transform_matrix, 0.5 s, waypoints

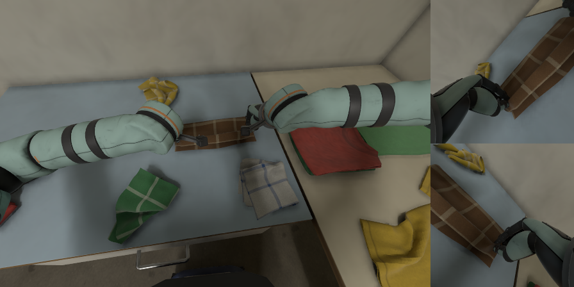R 553 -152 166, 3 0 -100, 100 6 3, 0, tips 15 36 102, 18 48 105, 4 44 104. L 528 62 164, 3 0 -100, -100 -6 -3, 0, tips 12 -41 102, 19 -46 105, 3 -44 104. Base. Head -5 38. Camera 228 -8 566, 57 -7 -82, -8 -100 2
right matrix: -0.060 0.998 0.026 0.553 0.998 0.060 0.002 -0.152 0.000 0.026 -1.000 0.166; gripper: 0.000; thumb: 0.015 0.036 0.102; index: 0.018 0.048 0.105; middle: 0.004 0.044 0.104
left matrix: 0.056 -0.998 0.029 0.528 -0.998 -0.056 -0.002 0.062 0.003 -0.029 -1.000 0.164; gripper: 0.000; thumb: 0.012 -0.041 0.102; index: 0.019 -0.046 0.105; middle: 0.003 -0.044 0.104
base: 0.000 0.000 0.000
head: -0.087 0.664

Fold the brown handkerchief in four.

right matrix: -0.059 0.998 0.026 0.550 0.998 0.059 0.001 -0.155 -0.001 0.026 -1.000 0.149; thumb: 0.017 0.062 0.088; index: 0.016 0.026 0.094; middle: 0.004 0.037 0.100
left matrix: 0.056 -0.998 0.028 0.524 -0.998 -0.056 0.000 0.061 0.001 -0.028 -1.000 0.147; thumb: 0.017 -0.064 0.088; index: 0.016 -0.026 0.094; middle: 0.004 -0.036 0.100
